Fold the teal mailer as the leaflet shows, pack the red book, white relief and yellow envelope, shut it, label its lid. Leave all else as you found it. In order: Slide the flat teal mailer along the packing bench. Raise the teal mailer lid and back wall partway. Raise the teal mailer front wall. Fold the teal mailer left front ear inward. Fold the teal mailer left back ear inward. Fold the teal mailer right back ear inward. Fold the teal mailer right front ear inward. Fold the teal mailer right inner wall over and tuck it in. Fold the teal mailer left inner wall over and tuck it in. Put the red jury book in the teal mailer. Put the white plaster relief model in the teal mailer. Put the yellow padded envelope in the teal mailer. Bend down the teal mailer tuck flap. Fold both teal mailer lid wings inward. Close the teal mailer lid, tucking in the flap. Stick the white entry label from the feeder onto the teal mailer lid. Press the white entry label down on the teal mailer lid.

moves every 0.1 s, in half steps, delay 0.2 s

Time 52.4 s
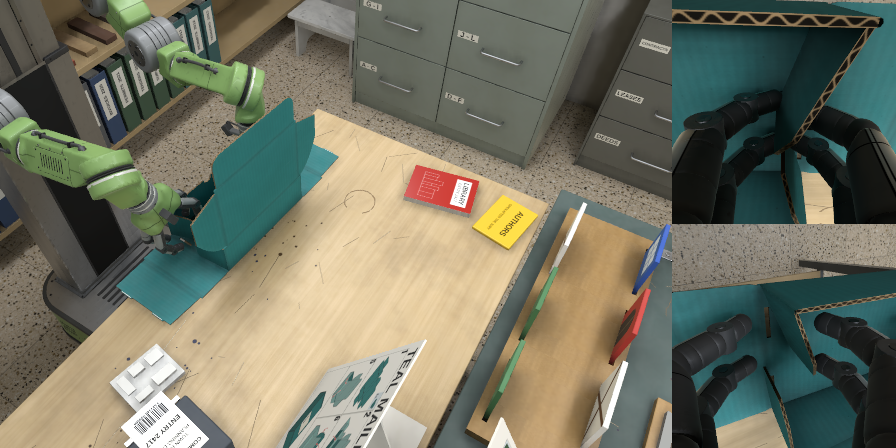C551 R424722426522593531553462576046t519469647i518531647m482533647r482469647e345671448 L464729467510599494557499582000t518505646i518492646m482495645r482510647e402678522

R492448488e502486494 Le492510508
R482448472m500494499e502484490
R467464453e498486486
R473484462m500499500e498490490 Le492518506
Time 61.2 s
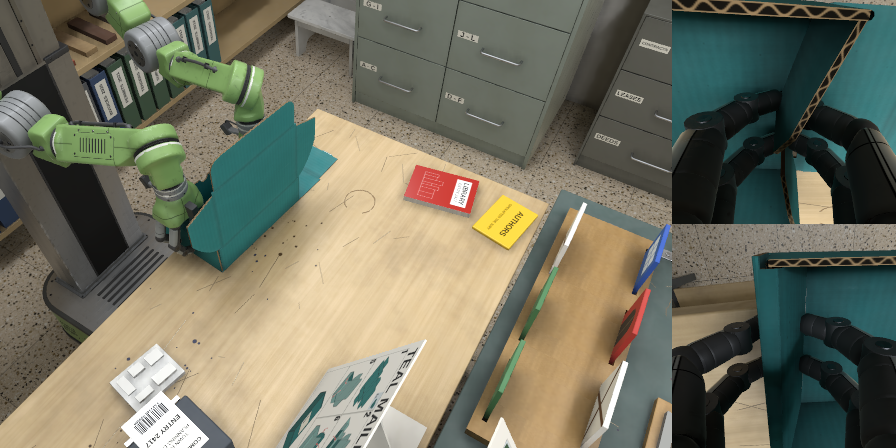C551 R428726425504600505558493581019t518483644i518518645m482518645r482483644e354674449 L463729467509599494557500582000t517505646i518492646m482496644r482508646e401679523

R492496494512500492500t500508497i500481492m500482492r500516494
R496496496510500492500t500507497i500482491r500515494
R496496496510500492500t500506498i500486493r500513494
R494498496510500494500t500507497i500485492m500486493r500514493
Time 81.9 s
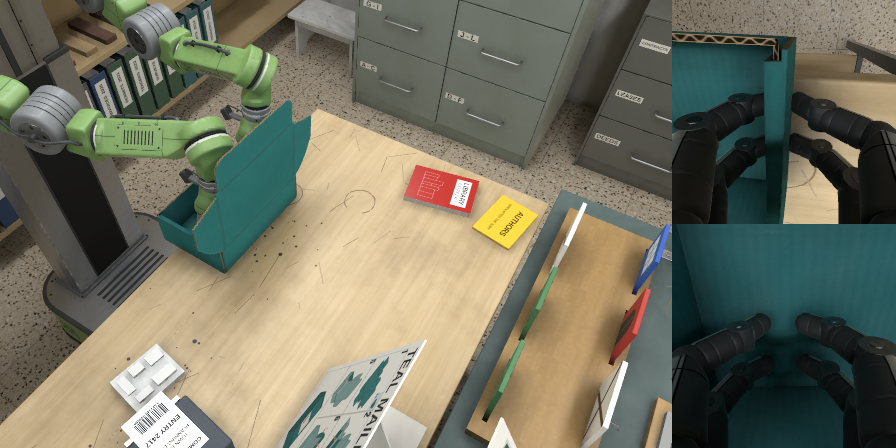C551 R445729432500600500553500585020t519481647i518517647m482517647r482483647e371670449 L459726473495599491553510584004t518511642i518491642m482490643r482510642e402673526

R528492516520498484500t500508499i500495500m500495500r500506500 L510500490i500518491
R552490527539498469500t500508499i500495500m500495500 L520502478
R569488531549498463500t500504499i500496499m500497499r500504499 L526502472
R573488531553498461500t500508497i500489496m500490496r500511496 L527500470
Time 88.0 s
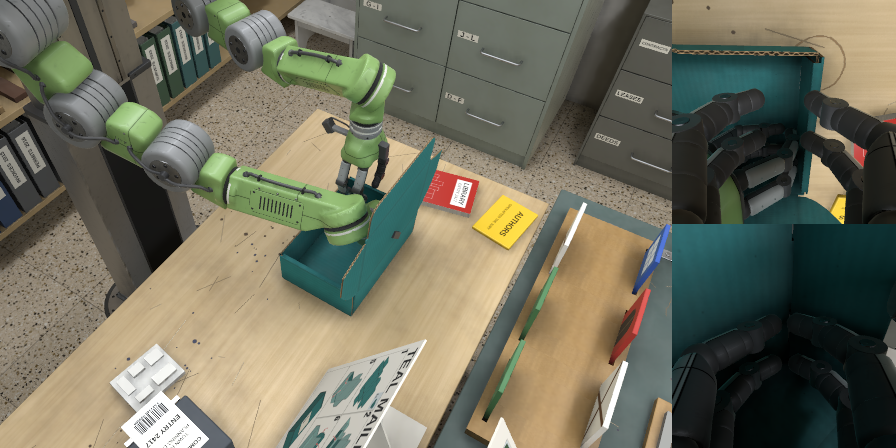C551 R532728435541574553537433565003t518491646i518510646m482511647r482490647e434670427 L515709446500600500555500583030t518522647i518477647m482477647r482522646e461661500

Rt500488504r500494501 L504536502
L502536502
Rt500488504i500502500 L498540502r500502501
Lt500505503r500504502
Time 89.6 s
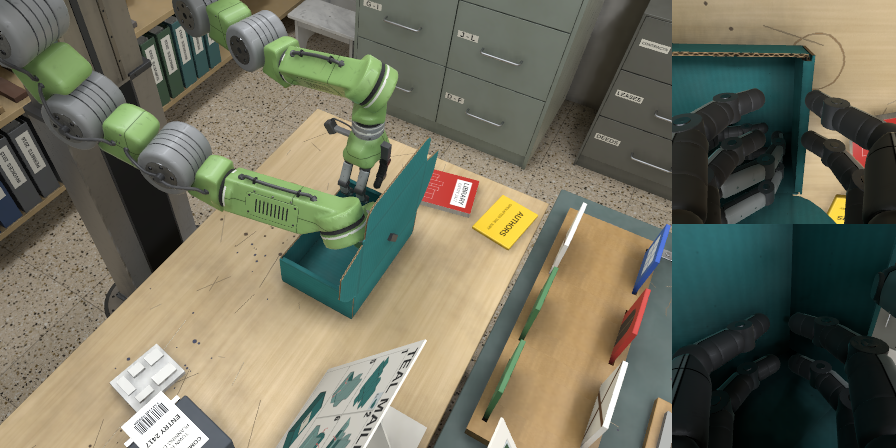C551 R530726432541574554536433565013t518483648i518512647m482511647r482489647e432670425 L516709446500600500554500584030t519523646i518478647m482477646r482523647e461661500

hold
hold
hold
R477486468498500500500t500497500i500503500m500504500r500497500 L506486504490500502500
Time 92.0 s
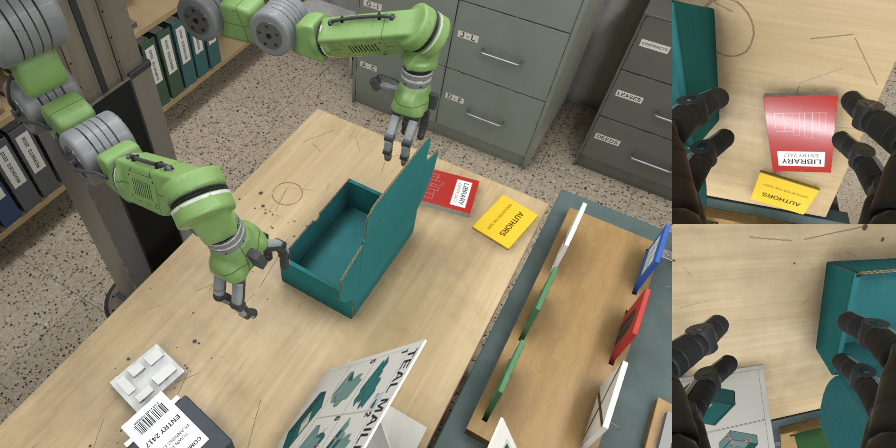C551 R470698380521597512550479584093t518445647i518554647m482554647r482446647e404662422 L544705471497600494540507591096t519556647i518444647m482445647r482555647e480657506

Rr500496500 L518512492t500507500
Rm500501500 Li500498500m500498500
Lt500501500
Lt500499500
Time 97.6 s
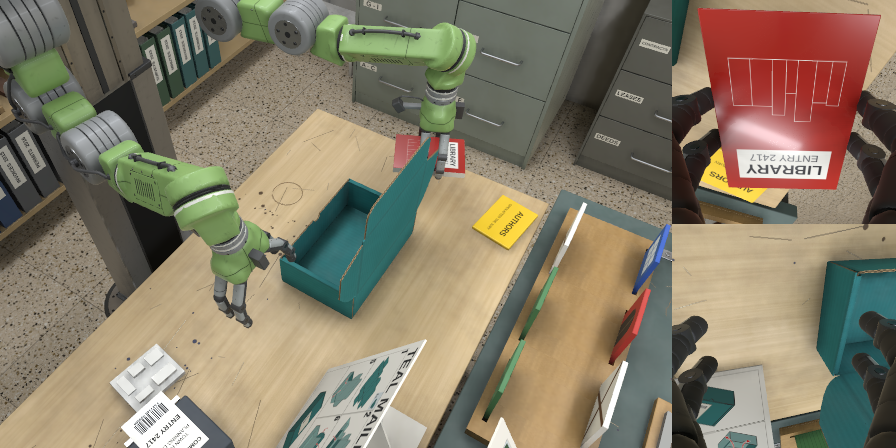C551 R470698380520597512550479584114t518435647i518565647m482565647r482435647e404661422 L547705471501600499503501600100t519559648i518443647m482443647r482559646e478653506

L413500449502442504500e452500491
L431502415500446502500e475500470
L442502397500450502500e489494456
L450500391500452502500
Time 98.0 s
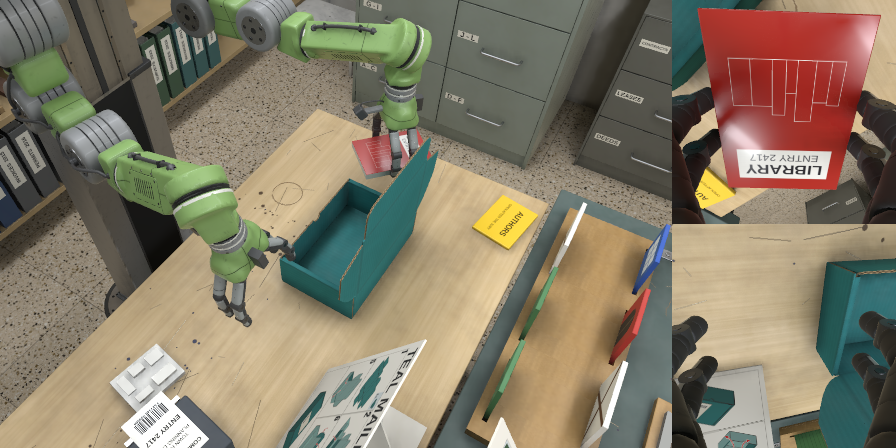C551 R470698380520597512550479584114t518435647i518565647m482565647r482435647e404662422 L529706463501600500464500593100t519559648i518443647m482443647r482559646e465655506

L450500393500454502500e501486446
R496498502e502500498 L450500395498454500500e501494444
L450500395498454500500
L450500395498454500500
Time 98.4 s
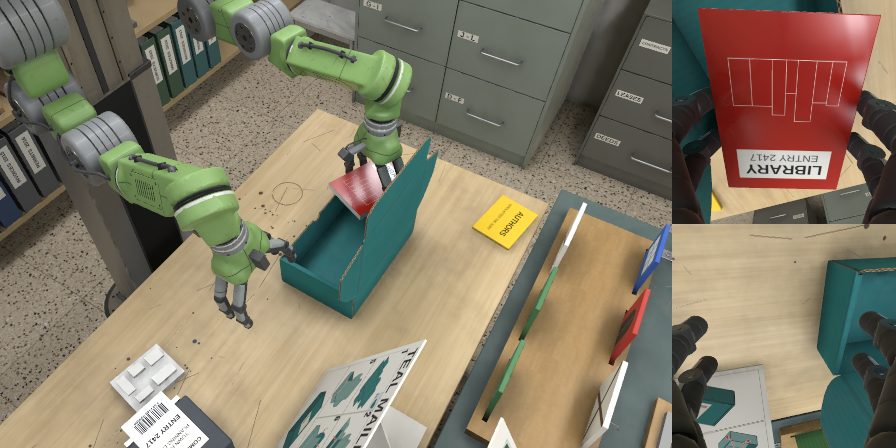C551 R470698380520597512550479584114t518435647i518565647m482565647r482435647e404662422 L518706440500600501434499575100t519559648i518443647m482443647r482559646e465652495

L454500401498456500500
L469498437498472498500
hold
L498498502498498500500
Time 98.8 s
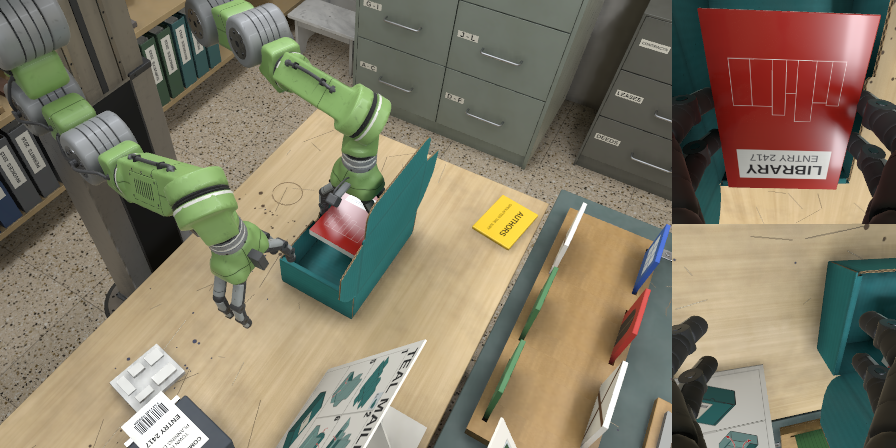C551 R470698379520597512550479584114t518435647i518565647m482565647r482435647e404661422 L510707421500600501416499554100t519559648i518443647m482443647r482559646e464647483

hold
hold
hold
hold
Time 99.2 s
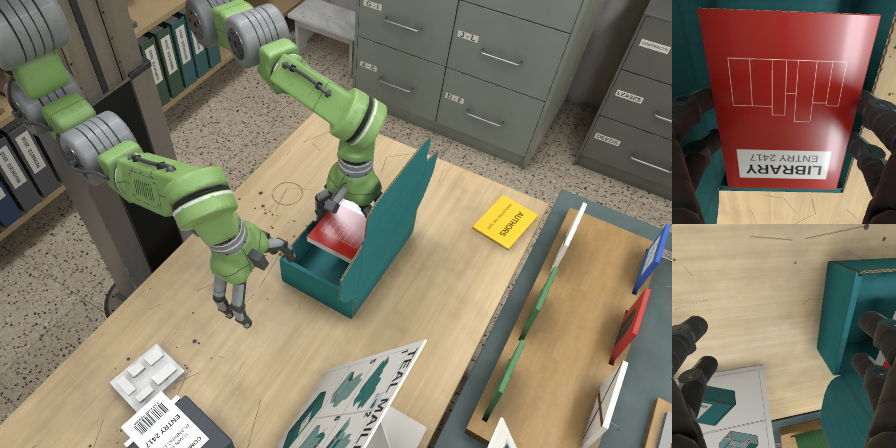C551 R470698380520597512550479584114t518435647i518565647m482565647r482435647e404661422 L510707421500600500415500553100t519559648i518443647m482443647r482559646e464647483

L498496504
hold
hold
hold
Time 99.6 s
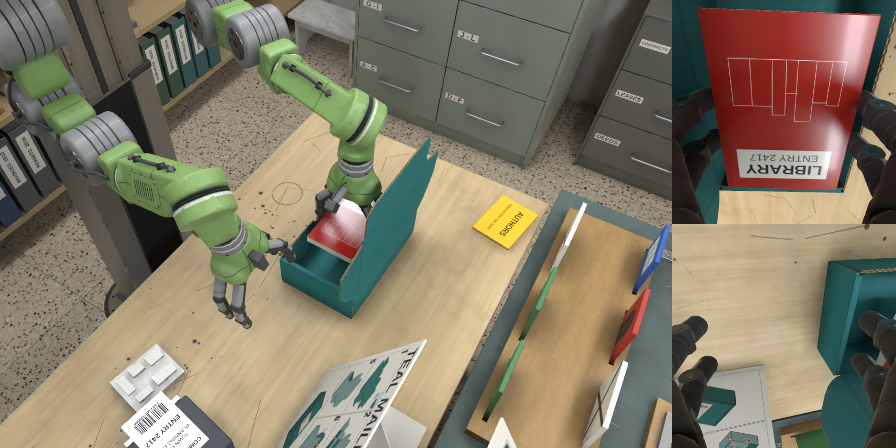C551 R470698379520597512550479584114t518435647i518565647m482565647r482434647e404661422 L510707421500600500415500553100t519559648i518443647m482443647r482559646e464647483

L500522502
L500548502t500490501r500473501
L498564504
L498564504
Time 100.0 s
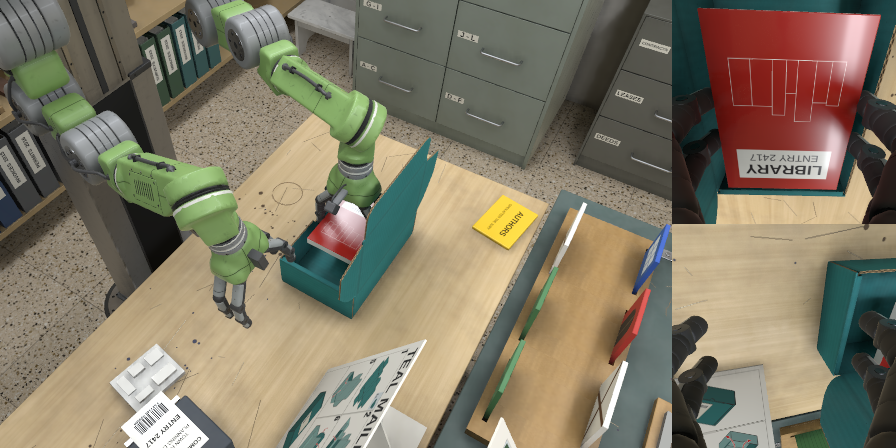C551 R470698380520597512550479584114t518435647i518565647m482565647r482435647e404661422 L510712421500600500415500553100t519559648i518443647m482443647r482559646e464650483

L498564502
L498560502
L498548502
L500532504t500493501i500515501m500517501r500479501
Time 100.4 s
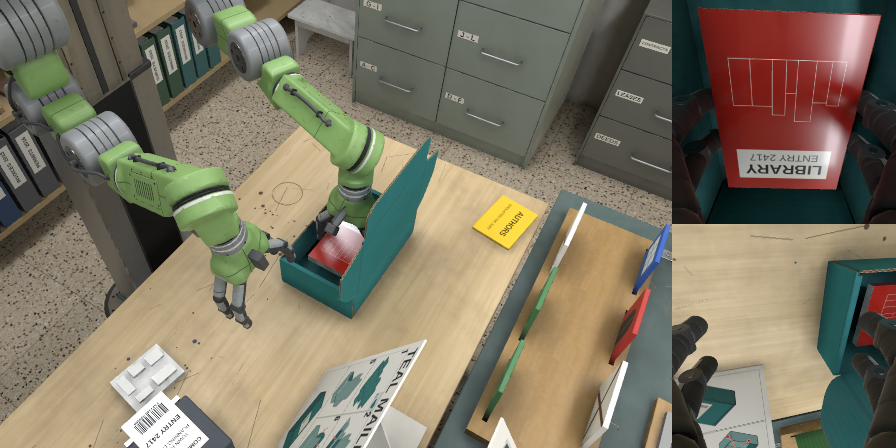C551 R470698380520597512550479584114t518435647i518565647m482565647r482435647e404661422 L509725421500600501415499553100t519559648i518443647m482443647r482559646e464656483

L500514502t500497501i500505501m500506501r500493501
Lt500501500i500499500m500499500r500501500
Lt500501500i500499500m500499500r500501500
Lt500502500i500498500m500498500r500502500
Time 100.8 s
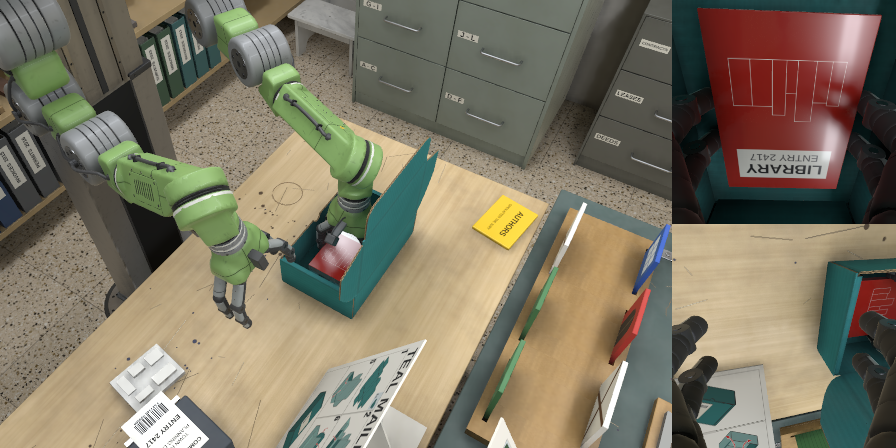C551 R470698380520597512550479584114t518435647i518565647m482565647r482435647e404661422 L510730421500600500415500553102t519560648i518442647m482442647r482560646e464658483

Lt500502500i500498500m500498500r500502500
Lt500504500i500496500m500496500r500504500
Lt500504500i500496500m500497500r500503500
Li500496500
Lt500502500i500497500
hold
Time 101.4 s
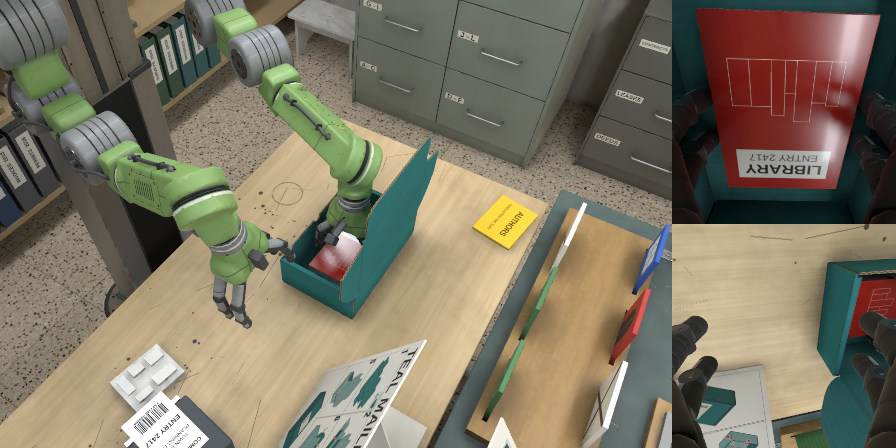C551 R470698380520597512550479584114t518435647i518565647m482565647r482435647e404661422 L510730421500600500415500553113t519566648i518437647m482438647r482564646e464658483

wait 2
Lt500500499
Lt500498499i500499500m500499500
Lt500496500i500504501m500504501r500494501
Lt500494501i500509502m500508502r500490502
Li500508501m500507501r500493501
Lt500498500i500504501m500503501r500497501
Lt500501499i500501500m500502500r500498500
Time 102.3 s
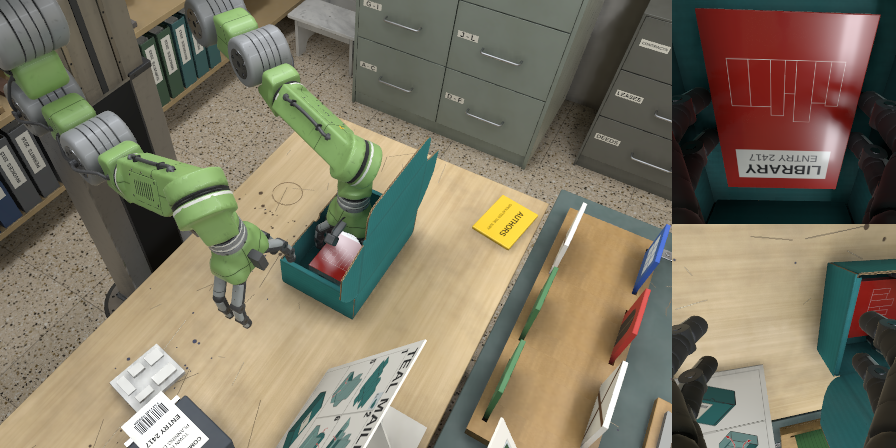C551 R470698380520597512550479584114t518435647i518565647m482565647r482435647e404661422 L510730421500600500415500553106t519562648i518439648m482440648r482560647e464658483

Lm500501500r500499500
Lt500502500i500499500r500500499
Lt500502500i500495499m500494499r500505500
Li500494499r500506500
Lm500494499r500504500
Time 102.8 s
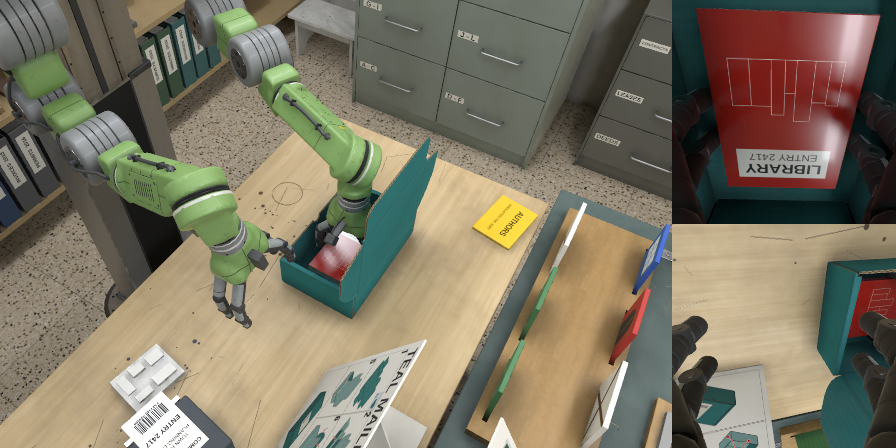C551 R470698380520597512550479584114t518435647i518565647m482565647r482435647e404661422 L510730421500600500415500553107t519563647i518440647m482440647r482561647e464658483

R492500498 L498496502i500497499m500499500
R462504481498504506500 L498472502t500501499i500499499e500500502
R425508461496506510500e480508494 L498446502i500501500m500501500r500499500e500492502
R407508454496508512500e474510492 L498430502e500484500
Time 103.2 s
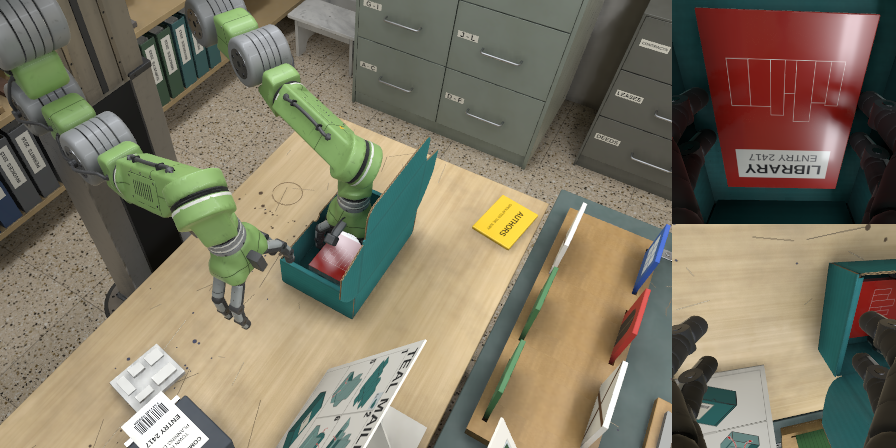C551 R467698378519598512551480583114t518435647i518565647m482565647r482434647e403661422 L510728421500600500415500553113t519563647i518435646m482435647r482565647e464658483

R405508450496510512500 L498430504e502484498
R405510450494510514500 L498430502e504478496
R407514450494510516500 L502436506500506500500t500497500i500503500m500502500r500498500e504476498
R411522451494512516500 L514456528500532498500t500491500i500509500m500508500r500493500e502492514
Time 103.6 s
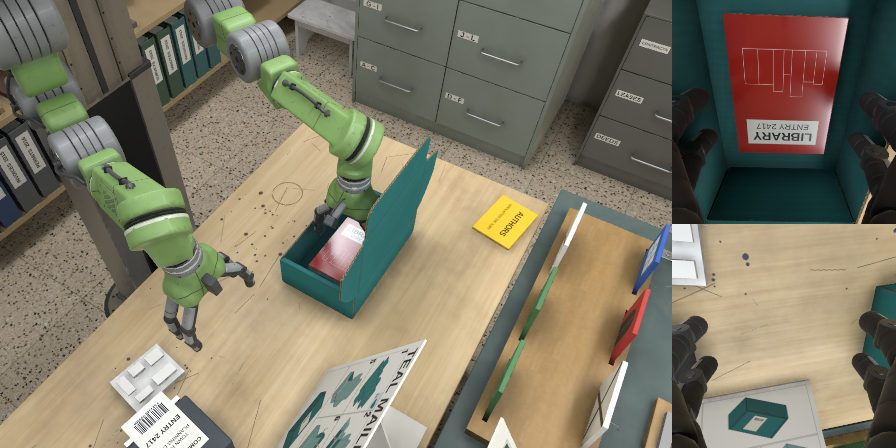C551 R448700367511599508558487580114t518435647i518565647m482565647r482434647e397663421 L509714421500600500415500553113t519564646i518436647m482436647r482564647e464655484

R415534453494512516500e492510492 L525480554500562496500t500488500i500512500m500511500r500489500e501518532
R419550459492510516500e492502496 L531492567500578496500i500512500m500511500r500489500e501530540
R431556465492508514500e490496502 L533490567498582494500t500494500i500511500m500511500r500489500e501530540
R456540481e492498502 L531492567498580494500t500496500i500505500m500505500r500496500e501530538
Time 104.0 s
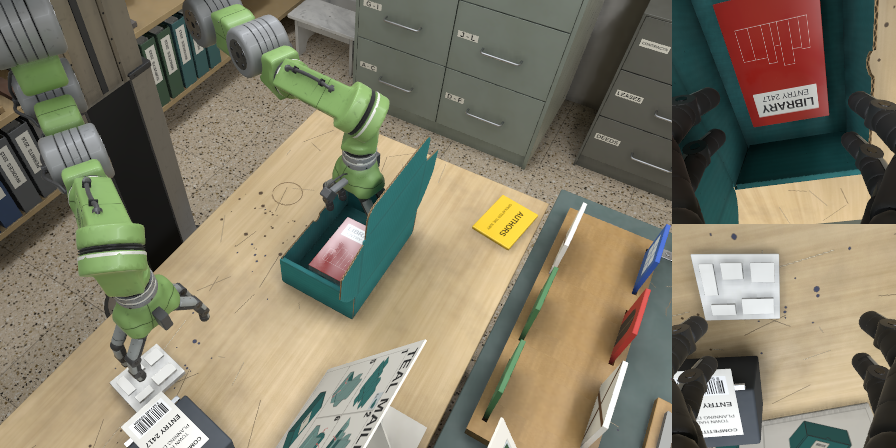C551 R429708356501600504565496575114t518435647i518565647m482565647r482434647e393664420 L514708429503600499441503580090t519553646i518447647m482446647r482554647e464657489

R484514494 L531492567500580494500t500495500i500505500m500505500r500496500
R498500500498502500500 L531492567500582494500t500502501i500502500m500502500
L533492567500582494500t500500501i500510500m500509500r500491500
L533494567500580494500i500501500m500502500r500499500
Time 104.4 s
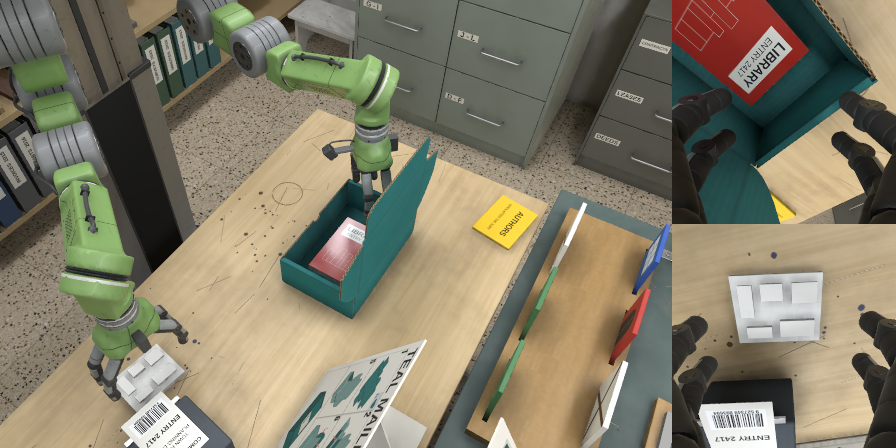C551 R424713353497600503567500574114t518435647i518565647m482565647r482434647e392664420 L521706443505600495496506600079t519549647i518454646m482453647r482548647e464663498

L531492567500580494500t500498500i500501500m500501500r500499500
L531492567500582494500t500492499i500506499m500507499r500492499
L531490565500582494500t500498500i500498500m500499500r500500499
L531492565500580494500t500498500r500502500
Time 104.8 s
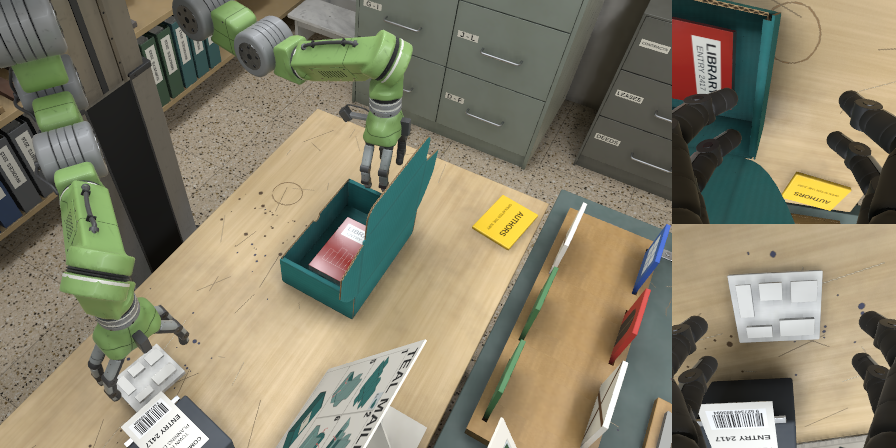C551 R424713353497600502568500574114t518435647i518565647m482565647r482434647e392664420 L528704456505599491552505585073t519547647i518458646m482458647r482543647e465667505

L531492565500580494500
L533492565500580494500
L531492561500576494500m500499500e520492522
L519494540500548496500
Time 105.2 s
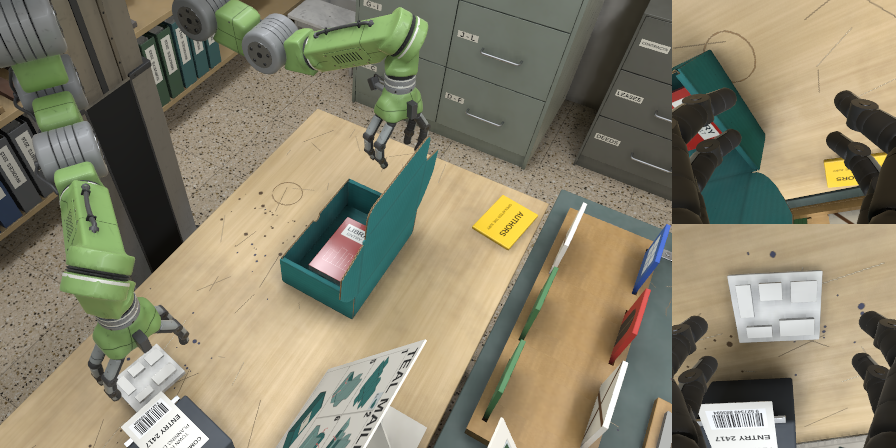C551 R424713353497600502568500574114t518435647i518565647m482565647r482434647e392664420 L535703470503599487591503542074t519545647i518456647m482456647r482545647e469669511

L504496516500520498500
R498500502
hold
hold
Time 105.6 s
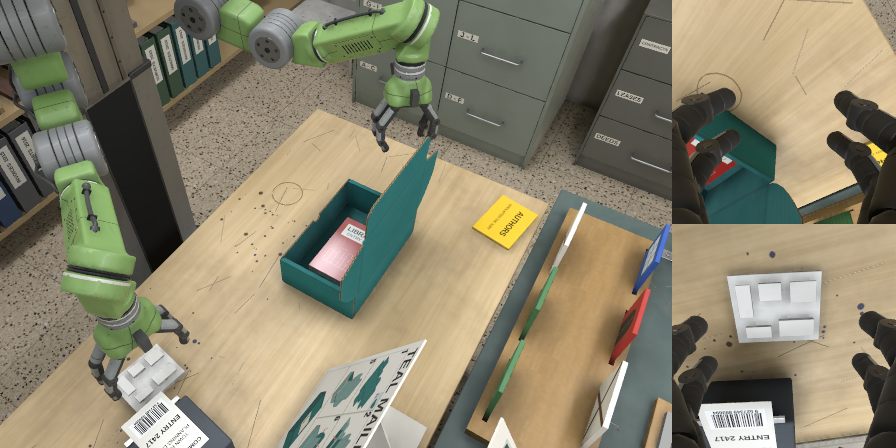C551 R424713354497600502568500574114t518435647i518565647m482565647r482434647e392664420 L537702475502599486598501521074t519545647i518456647m482456647r482545647e470668513

hold
R498532496500498500500
R496562490500496500500
R496570490
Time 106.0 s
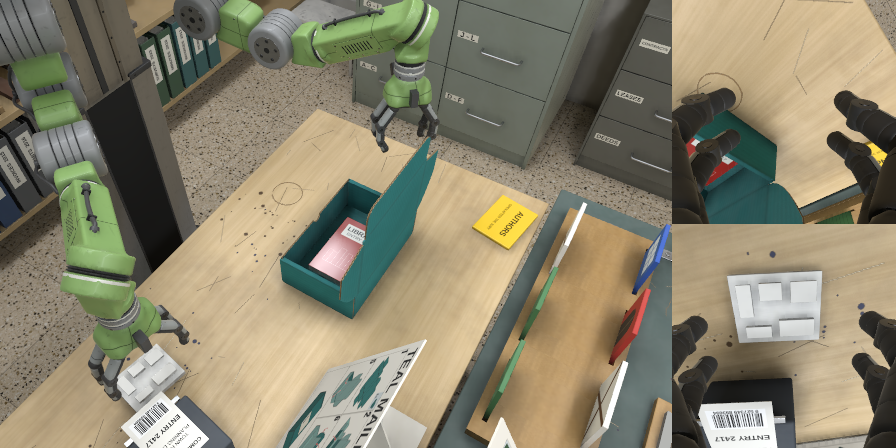C551 R424715353497600502567500574114t518435647i518565647m482565647r482434647e392665420 L537702475502599487598501521074t519545647i518456647m482456647r482545647e470668512

R498558494
R498546498
R498534500
R498518502
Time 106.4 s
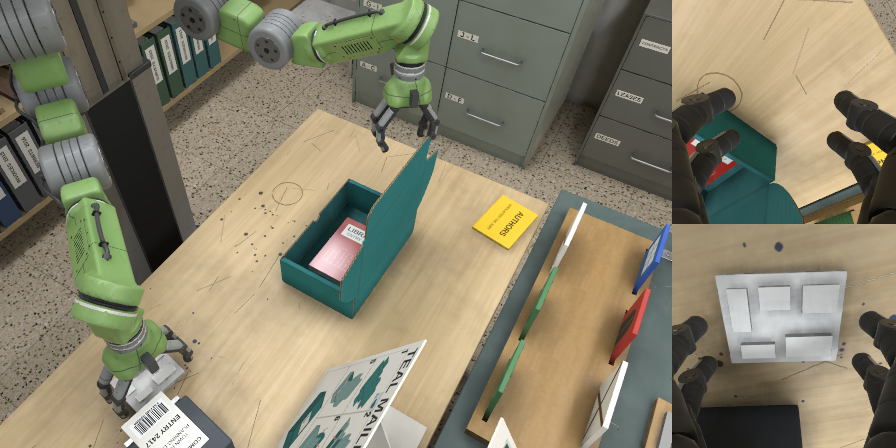C551 R424728351497600503566500575114t518435647i518565647m482565647r482434647e392671419 L537702474502599487598501521074t519545647i518456647m482456647r482545647e470668512

hold
R498504504t500506500i500495500m500495500r500505500
Rt500512500i500490500m500489500r500511500 L500498500
Rt500512500i500489500m500487500r500513500
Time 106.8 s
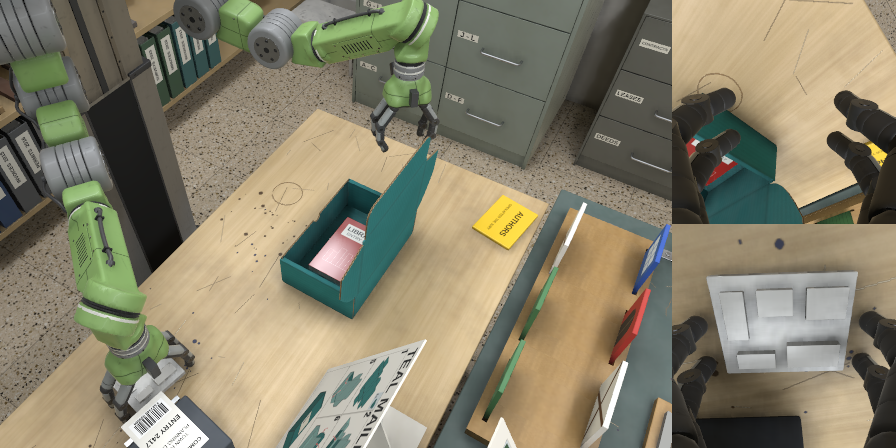C551 R424730351498600502566500575112t518436647i518564647m482565646r482434646e392672419 L537702475502599487598501521074t519545647i518456647m482456647r482545647e470668512

Rt500504500i500500499m500497501r500504501
Rt500499501i500495501m500494502r500506502
Rt500505502i500485502m500486503r500513503
Rt500511502i500478502m500478502r500522502
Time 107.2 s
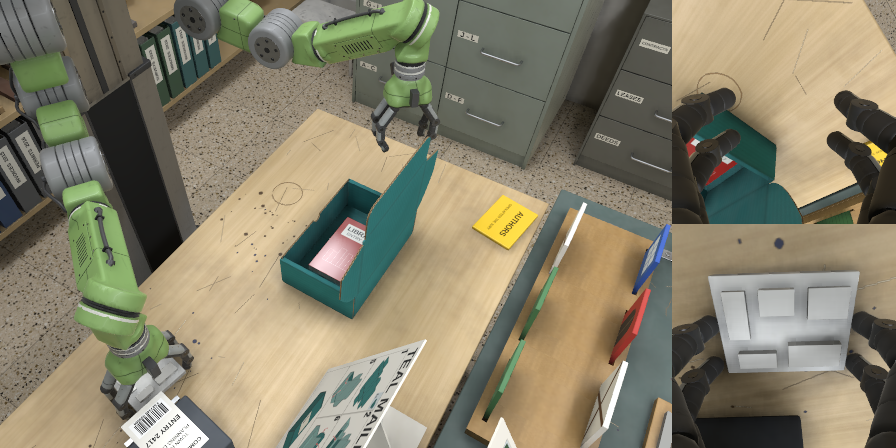C551 R424730351498600502566500575099t518444647i518558646m482559647r482441647e392672419 L537702475502599487598501521074t519545647i518456647m482456647r482545647e470667512

Rt500512501i500482501
Rt500515500i500479500m500479500r500522500
Rr500521500
hold
Rm500479500
hold
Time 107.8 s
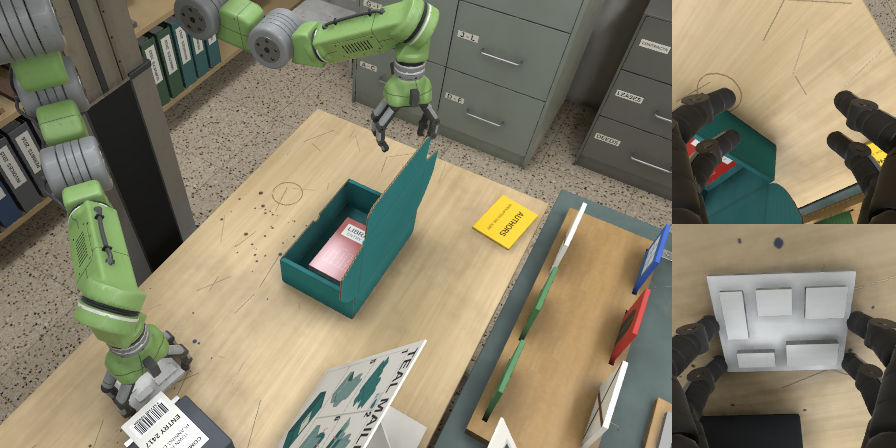C551 R424730351498600502566500575095t518444647i518555648m482555647r482444647e392672419 L537702475502599487598501521074t519545647i518456647m482456647r482545647e470667512

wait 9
R502484510e502482504 L496498498
R508460518e502476508
R520432524e504466510 L498498500e500498500
R529418534500498500500
R537406537e512472506
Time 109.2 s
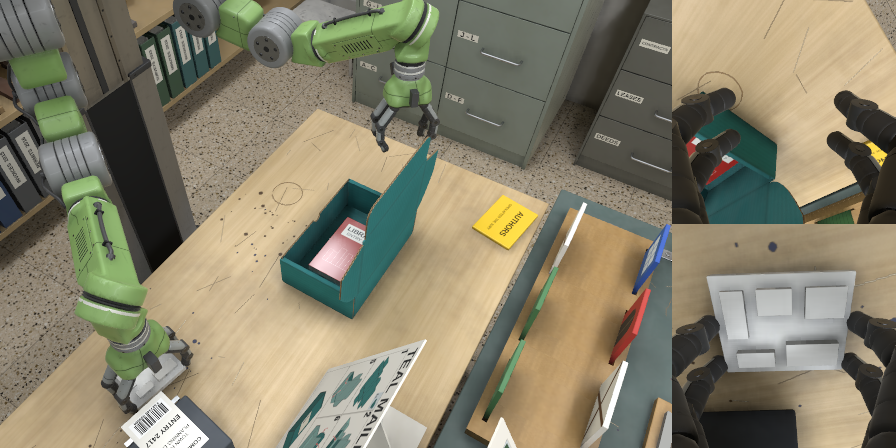C551 R425725353497600502566500575095t518444647i518555648m482555647r482444647e392668421 L537702474502599487598501521074t519545647i518456647m482456647r482545647e470667512

R545408541502496500500e518480500
R563434549502494500500e524484502
R581466561500494500500e528490510
R591490570500494500500e532498511
